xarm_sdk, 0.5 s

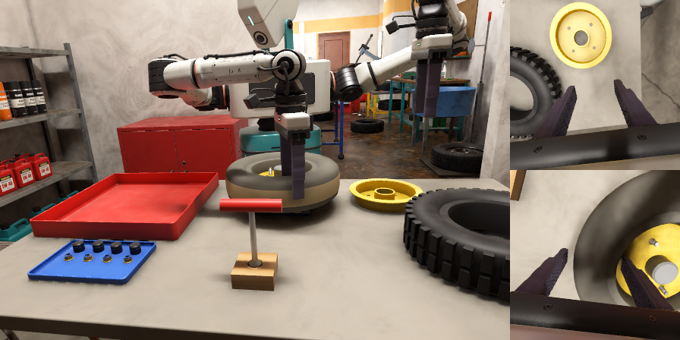R 484 -40 942, 0 0 -100, -100 -5 0, 90. L 404 305 1078, 0 0 -100, -97 24 0, 64. Base. Camera 1179 -168 1197, -95 6 -29, 8 99 -6
right.set_servo_cartesian([484.5, -39.9, 942.1, 180.0, -0.1, -86.9])
right.set_gripper_position(598)
left.set_servo_cartesian([404.5, 304.7, 1078.1, -180.0, 0.2, -103.9])
left.set_gripper_position(422)
base.move(0.0, 0.0, 0.0)

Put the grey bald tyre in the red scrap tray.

right.set_servo_cartesian([484.7, -40.3, 940.6, 180.1, 0.1, -86.8])
right.set_gripper_position(366)
left.set_servo_cartesian([404.3, 304.8, 1078.2, -179.9, 0.2, -103.9])
base.move(-0.1, 0.0, 0.0)
